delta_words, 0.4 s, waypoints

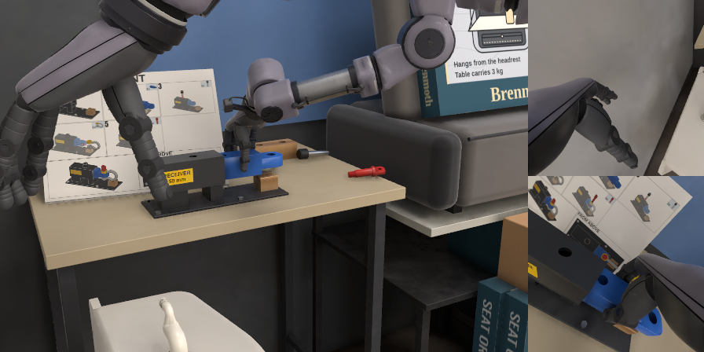R -66 343 1246, -5 100 -1, -44 -1 90, 44, tips 15 18 124, 23 77 125, 5 77 125, -13 77 122, -36 86 110. L -148 143 455, 0 100 0, 100 0 -9, 96, tips 15 12 123, 26 -105 124, 5 -106 125, -16 -106 122, -40 -102 103. Base. Camera 421, -1 29 96, 100 2 0

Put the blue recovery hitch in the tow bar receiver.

R left 23 up 3 near 10 tipaway 0 close 15t504539486i498477494m500486496r500494499l499501501 L right 0 tipaway 0 B500500500
